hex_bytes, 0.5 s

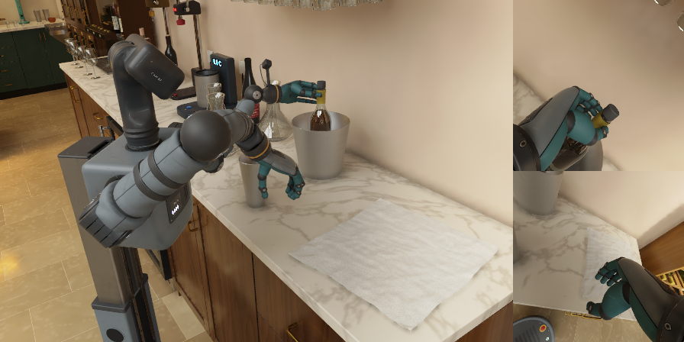R 21 532 939, -9 99 6, 95 7 29, 48, tips 15 15 125, 21 78 126, 4 78 126, -12 79 122, -27 81 110. L 186 427 1408, 93 17 -32, -32 1 -95, 29, tips 15 -25 124, 20 -69 125, 3 -68 125, -13 -67 122, -28 -66 109. Camera 716, -3 45 89, 100 6 0

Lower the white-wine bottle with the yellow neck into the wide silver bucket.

8048038018008008008108008008008008008008008008008008008008008008007FD7FC8018008008003007FC9667FE8106F380180C7098028016E080180A6D57F7
